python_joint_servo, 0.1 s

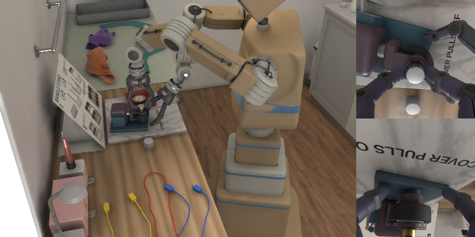R joints 103 -15 -113 90 -52 -31 70, 449 102 841, 58 35 -74, -53 85 -2, 70, tips 0 -44 146, 0 43 147. L joints 126 -6 -140 72 -46 47 -159, 476 111 903, 0 0 -100, -87 -49 0, 23, tips 0 20 146, 0 -20 146. Torso joints 410. Base. Camera 76 1286 1711, 17 -80 -58, -98 -18 -4
right.servo_j([1.803, -0.253, -1.968, 1.564, -0.905, -0.536, 1.217])
right.gripper.move(0.070)
right.move_thumb(0.000, -0.044, 0.146)
right.move_index(0.000, 0.043, 0.147)
left.servo_j([2.199, -0.113, -2.440, 1.248, -0.803, 0.816, -2.770])
left.gripper.move(0.023)
left.move_thumb(0.000, 0.020, 0.146)
left.move_index(0.000, -0.020, 0.146)
torso.move(0.410)
base.move(0.000, 0.000, 0.000)

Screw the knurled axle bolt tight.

right.servo_j([1.792, -0.242, -1.973, 1.562, -0.884, -0.530, 1.207])
right.gripper.move(0.071)
right.move_thumb(0.000, -0.044, 0.147)
left.servo_j([2.199, -0.114, -2.442, 1.247, -0.801, 0.819, -2.774])
left.gripper.move(0.027)
left.move_thumb(0.000, 0.022, 0.145)
left.move_index(0.000, -0.021, 0.146)
